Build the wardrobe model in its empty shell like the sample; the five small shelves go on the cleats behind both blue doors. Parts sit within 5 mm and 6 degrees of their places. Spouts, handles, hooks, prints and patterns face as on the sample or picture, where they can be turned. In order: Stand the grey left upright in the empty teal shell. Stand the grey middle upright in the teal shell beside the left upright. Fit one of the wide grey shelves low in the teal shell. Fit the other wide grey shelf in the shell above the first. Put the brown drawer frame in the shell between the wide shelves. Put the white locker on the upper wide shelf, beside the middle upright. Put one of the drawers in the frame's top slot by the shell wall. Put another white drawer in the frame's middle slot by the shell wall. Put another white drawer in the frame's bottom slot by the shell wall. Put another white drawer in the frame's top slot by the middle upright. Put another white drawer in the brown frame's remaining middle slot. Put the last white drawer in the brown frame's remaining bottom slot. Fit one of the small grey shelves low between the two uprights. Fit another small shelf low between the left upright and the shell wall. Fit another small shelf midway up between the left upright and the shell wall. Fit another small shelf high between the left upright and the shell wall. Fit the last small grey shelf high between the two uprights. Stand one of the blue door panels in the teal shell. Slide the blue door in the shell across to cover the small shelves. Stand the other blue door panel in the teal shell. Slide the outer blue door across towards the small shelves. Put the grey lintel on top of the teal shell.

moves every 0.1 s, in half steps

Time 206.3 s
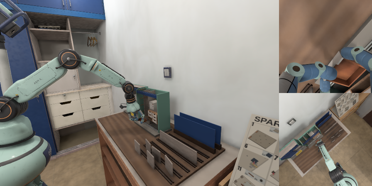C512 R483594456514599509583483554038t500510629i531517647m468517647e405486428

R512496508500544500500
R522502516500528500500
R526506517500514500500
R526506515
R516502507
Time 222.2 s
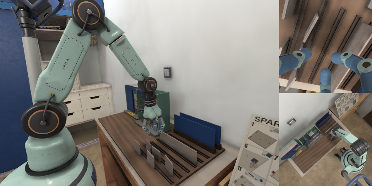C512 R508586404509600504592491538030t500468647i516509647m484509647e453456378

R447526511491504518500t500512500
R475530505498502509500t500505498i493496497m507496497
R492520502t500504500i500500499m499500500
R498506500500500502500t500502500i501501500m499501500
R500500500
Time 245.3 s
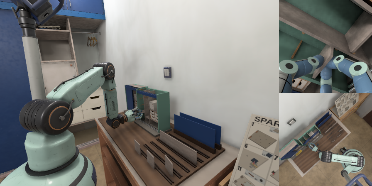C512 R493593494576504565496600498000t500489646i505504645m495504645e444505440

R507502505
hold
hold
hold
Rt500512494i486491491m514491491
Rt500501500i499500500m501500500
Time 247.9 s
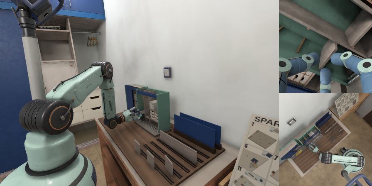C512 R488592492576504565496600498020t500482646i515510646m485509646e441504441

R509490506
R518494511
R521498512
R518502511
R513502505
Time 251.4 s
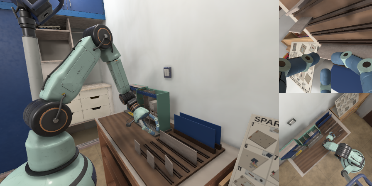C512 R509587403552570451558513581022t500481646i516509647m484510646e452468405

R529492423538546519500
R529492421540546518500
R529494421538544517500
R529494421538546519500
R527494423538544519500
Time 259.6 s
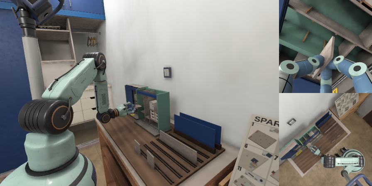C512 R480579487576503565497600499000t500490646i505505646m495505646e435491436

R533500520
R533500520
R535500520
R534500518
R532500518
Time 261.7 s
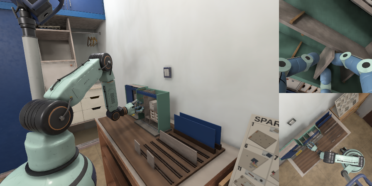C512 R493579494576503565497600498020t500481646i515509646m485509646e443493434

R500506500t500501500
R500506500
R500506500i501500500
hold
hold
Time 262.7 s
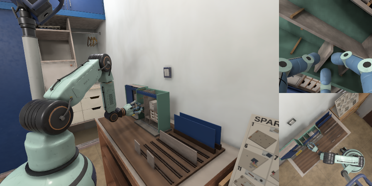C512 R490580492576503565497600498020t500482646i516510646m484509646e441494435

R484488491
R489482494
R498484498
R507490505
R518494511
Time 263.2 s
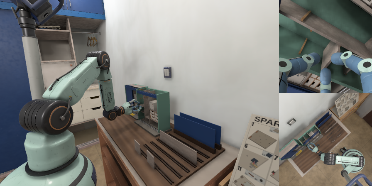C512 R489577492576503565497600498020t500482646i516510646m484509646e440491434

R523498514
R518502511
R512502508
hold
hold
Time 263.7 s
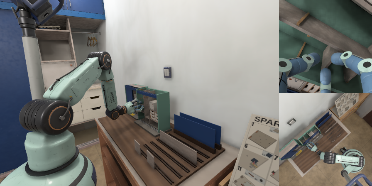C512 R493577494576503565497600498020t500482646i516509646m484509646e442491434

hold
R486500491t500499500m499500500
R470500482
R458500472502502502500
R456502464507506505500
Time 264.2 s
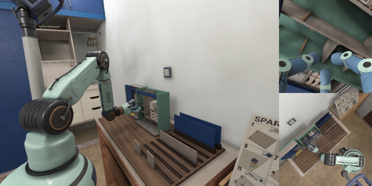C512 R486577490576503565496600500021t500481646i516509646m484509646e439490434

R470504453516518511500
R489504443524532518500
R502504438531540520500
R510504437535546524500
R511504434538548525500
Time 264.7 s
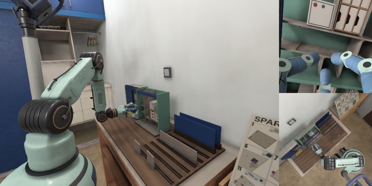C512 R485578473592505538483594529021t500481646i516509646m484509646e430490437

R511504434536548525500
R513504432536548527500
R513504434538548527500
R513504434538548527500
R513504434536548525500
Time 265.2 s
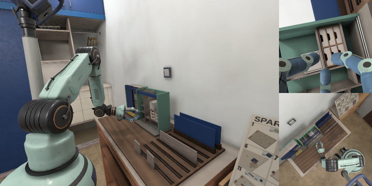C512 R488580454598521501484573566021t500481646i516509646m484509646e428484433

R515502432536548525500
R515502434536546525500
R515502434536546527500
R515502434536546527500
R515502432536548527500
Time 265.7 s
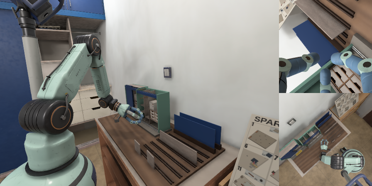C512 R492581434583548473503544590021t500481646i516509646m484509646e433472421

R515502434536546525500
R517502433536546525500
R517502431536546525500
R516502429536546525500
R516502429534546526500
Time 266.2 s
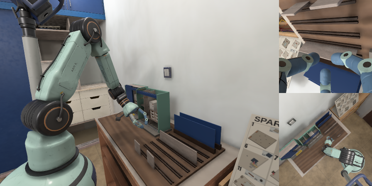C512 R495583415554576464537517591021t500481646i516509646m484509646e441461403

R516502429536546525500
R516502429536546525500
R516502427536546525500
R516504429536544525500
R514504430536544525500
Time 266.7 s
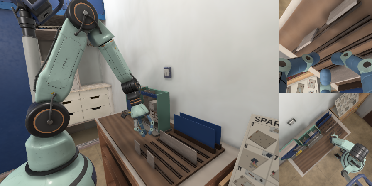C512 R498585397520595478570501571021t500481646i516509646m484509646e445454383

R514504428534546526500
R513510434531542522500
R513518444528536519500
R509526464519524513500
R503528483509512506500
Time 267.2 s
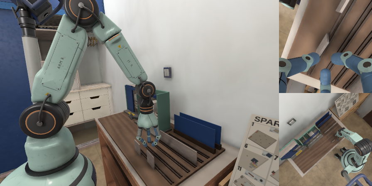C512 R500589383500600499589500546021t500481646i516509646m484509646e452455372

R499520496
R500506500
hold
hold
R498512500
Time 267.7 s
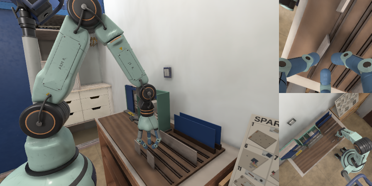C512 R500591383500600500589500545021t500481646i516509646m484509646e455456372

R498524500
R500530500
R500530500500498500500
R500526500
R500522500
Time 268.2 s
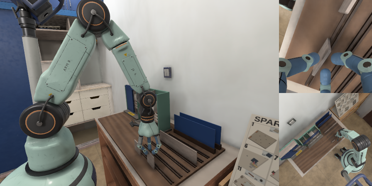C512 R500599383500600500589500546021t500481646i516509646m484509646e460459373

R500520500
R498516500
R500508500
R500502500
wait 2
Rt500504500i497498500m504498500
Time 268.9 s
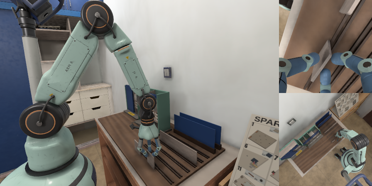C512 R500601383500600500589500546021t500481646i516509646m484509646e463461374

R498500498
Rt500504500m504498500
Rt500504500i497498500m504498500
Rt500504500i497498500m504498500
Rt500504500i497498500m504498500
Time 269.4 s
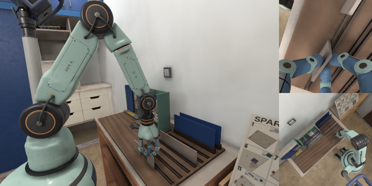C512 R499601383500600500589500546010t500487647i512507646m489507647e463461374

Rt500505500i496498500m504497500
Rt500499500i496498500m500499500
Ri496497500
R500492500i496496500
R500480500i496496500
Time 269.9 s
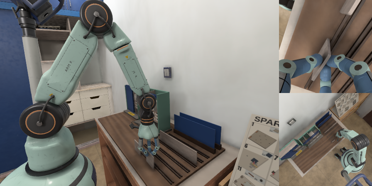C512 R499600383500600500589500546007t500486647i507505647m490506647e462461374

R500458500t500505498i495497497m506497497
R498436500t500515493i486492490m516490490
R498416502498498500500t500523487i478487480m525485481
R496412509493494497500t500524485i476485478m526485478
R489432529484482493500t500523486i475485478m525485479
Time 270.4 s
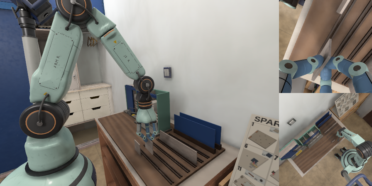C512 R499581384502600497587500549000t500489646i504504645m494504645e447452370

R483458548475470487500
R480478563466462482500t500522487
R477488568464458481500
R475492570461454479500
R475492568463454479500
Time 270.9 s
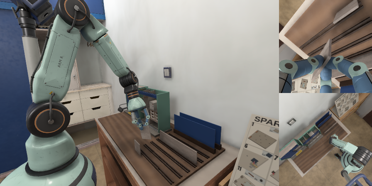C512 R493576400525592469563509577000t500489646i504504645m494504645e439451380

R475492568463454479500
R473492571463454479500
R473492569461454479500
R475494566461454477500
R475494566463456479500
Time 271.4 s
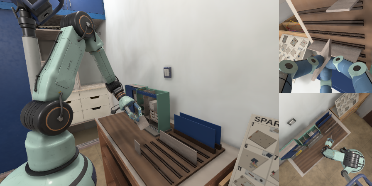C512 R488573418558569458530530591000t500489646i504504645m494504645e435456398

R475494566463454479500
R474494564461454479500
R474494564461454479500
R475494566461454477500
R476494564463454477500
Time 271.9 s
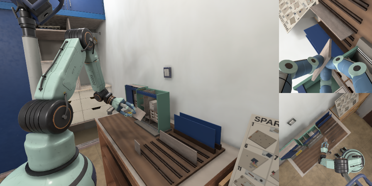C512 R482570436586541469501559581000t500489646i504504645m494504645e427466416

R476494564463454479500
R476492562463456479500
R476492562461456479500
R478492562461454479500
R478494564461452477500
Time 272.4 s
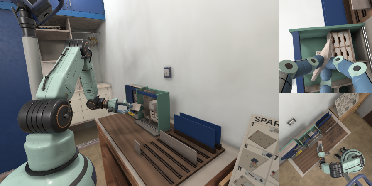C512 R476567455599517498486585551000t500489646i504504645m494504645e419474426

R478492564463452477500
R478492562463454479500
R480492561463454479500
R480492561463454479500
R484492560463456479500
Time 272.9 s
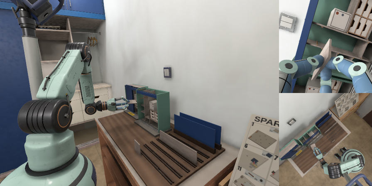C512 R470564473593504536491599513000t500489646i504504645m494504645e417478430

R499494555470466484500
R518498547479476488500
R530502537491486494500
R531506522498494498500
R521504512
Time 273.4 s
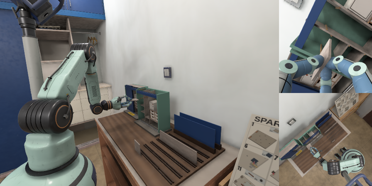C512 R475564484587502550498600499000t500489646i504504645m494504645e423479430

R509500502
hold
hold
R508500500501492504500
R517500503501484506500
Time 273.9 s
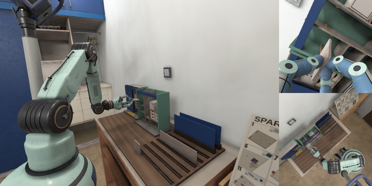C512 R476564484584504554496600499000t500489646i504504645m494504645e425479430

R526500507501486504500
R531500514
R530500518502498500500
R530500518
R532500518
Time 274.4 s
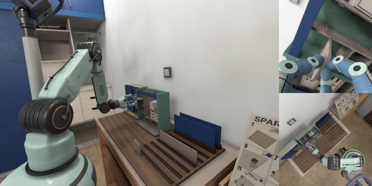C512 R485564488582504557496600500000t500489646i504504645m494504645e431479428

R534500518
R532502518
R530502518
R523502514
R518502509
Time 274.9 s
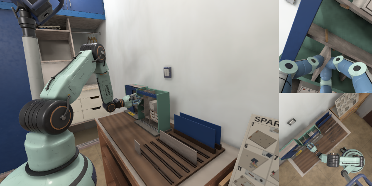C512 R492565492582504557496600500000t500489646i504504645m494504645e436481428

hold
R502500502
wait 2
Rt500517491i481488485m519488486
Rt500506497i493496496m507496496
Rt500499500i501500500m499500500
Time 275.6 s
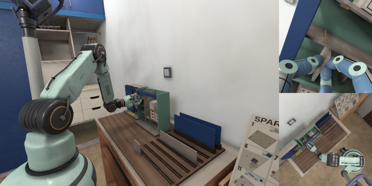C512 R493565493582504558496600500001t500489646i505504645m494504645e437481428

Rt500497500i502502500m497502500
Rt500495500i504502500m496502500
Rt500493499i508504500m494503500
Rt500494500i508503501m494503501
Rt500498500i507503501m495502501
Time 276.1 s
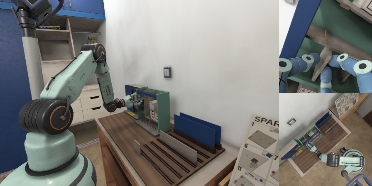C512 R493565493582504557496600500015t500481646i512508646m488508645e437481428

Rm496501501
R500502500
R500504500i501500500
R500506500
R500506500
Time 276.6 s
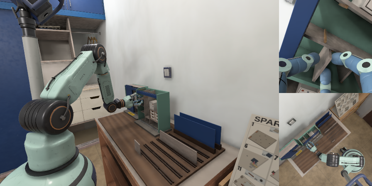C512 R493566493582504557496600500020t500481646i516509647m484509646e437482429

R500504500
hold
hold
R491502496
R484502493
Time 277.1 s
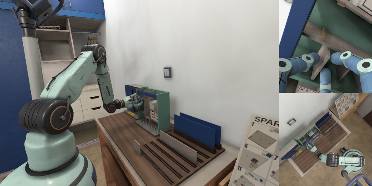C512 R492566492582504557496600500020t500481646i516509647m484509646e437482429

R480502490
R480506490498500500500
R484512493
R491516498
R503512504
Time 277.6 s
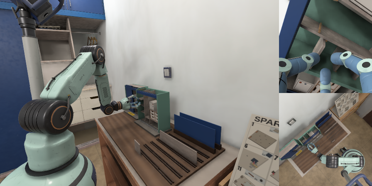C512 R488569491582504557495600499020t500481646i516509647m484509646e435483431

R516506509
R523502512
R523502512
R516502511
R510502508
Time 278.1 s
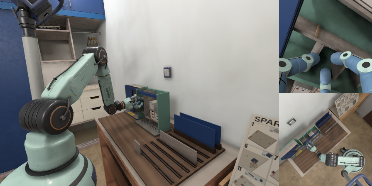C512 R493570494582504557495600499021t500481646i516509647m484509646e437485431

R505500503
R502500502t500501500
hold
hold
R486500491502500500500i501500500m499501500
R472500481
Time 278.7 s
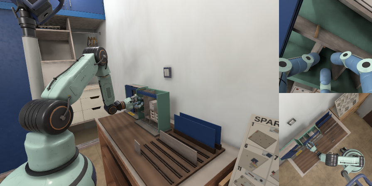C512 R492570493582504557496600499021t500481647i516509647m484509646e437485431

R458500474502502502500
R454500466507506503500t500499500
R465504458514518509500
R483508455524530516500
R493510453531538520500
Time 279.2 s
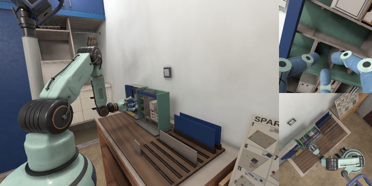C512 R483570483588504548489599511022t500481647i516509647m483510646e429484433

R498510451533542522500
R502508449535546524500
R502510449536548525500
R502510449536546525500
R502508449535546524500
